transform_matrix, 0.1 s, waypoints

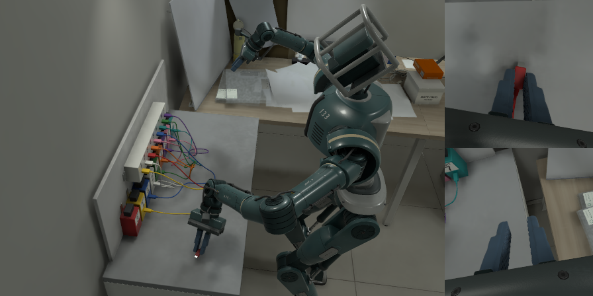R 461 -408 260, 57 -1 -82, 0 -100 1, 22. L 480 385 34, 18 55 -82, 95 -31 0, 12. Base. Camera 318 1189 1175, 9 -75 -65, -99 -13 2
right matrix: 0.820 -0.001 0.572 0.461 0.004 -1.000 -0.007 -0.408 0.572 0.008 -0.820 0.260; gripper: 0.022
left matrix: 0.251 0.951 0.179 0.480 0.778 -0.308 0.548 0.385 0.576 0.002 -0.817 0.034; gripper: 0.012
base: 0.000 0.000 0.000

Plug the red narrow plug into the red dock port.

right matrix: 0.822 0.010 0.570 0.462 0.008 -1.000 0.006 -0.408 0.570 -0.001 -0.822 0.260
left matrix: 0.332 0.914 0.235 0.485 0.747 -0.406 0.526 0.382 0.576 0.001 -0.817 0.064; gripper: 0.000
base: 0.000 0.000 -0.001
